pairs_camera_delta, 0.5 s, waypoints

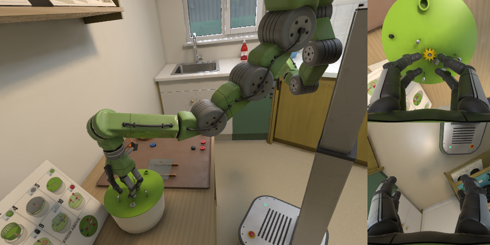R 561 -195 1249, 12 86 49, -61 45 -65, 126, tips 18 -74 147, 18 74 147, -18 74 147, -18 -74 147. L -189 225 668, 12 86 49, 87 15 -47, 31, tips 18 24 146, 18 -23 146, -18 -22 147, -18 22 146. Base. Camera 647, -12 -86 -49

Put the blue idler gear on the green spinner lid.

R: position x=+0 y=+0 z=+0 index index_x=+0 index_y=+0 index_z=+0 middle middle_x=+0 middle_y=+0 middle_z=+0 ring ring_x=+0 ring_y=+0 ring_z=+0 | L: position x=-1 y=-9 z=-5 grip=+2 thumb thumb_x=+0 thumb_y=+1 thumb_z=+0 index index_x=+0 index_y=-1 index_z=+0 middle middle_x=+0 middle_y=-2 middle_z=+0 ring ring_x=+0 ring_y=+2 ring_z=+0 | base forward=+0 left=+0 turn_left=+0.0
